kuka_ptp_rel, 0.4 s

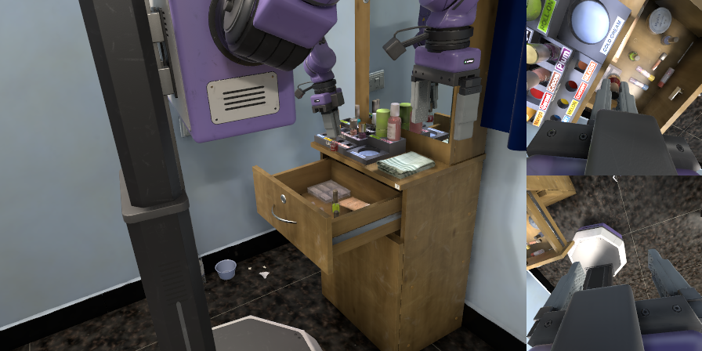R joints 154 47 26 135 -46 -69 77, 365 -214 919, 0 0 -100, 0 -100 0, 94. L joints 129 25 -2 114 -6 -13 -71, 431 299 739, 9 -18 -98, -88 -48 0, 13. Torso joints 699. Base. Camera -116 -764 1159, 26 87 -41, 94 -33 -9

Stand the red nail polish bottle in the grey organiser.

L: PTP_REL {A1 -2.38, A2 5.48, A3 0.12, A4 -17.33, A5 4.95, A6 -17.16, A7 -1.93}
L: GRIP(0.0)
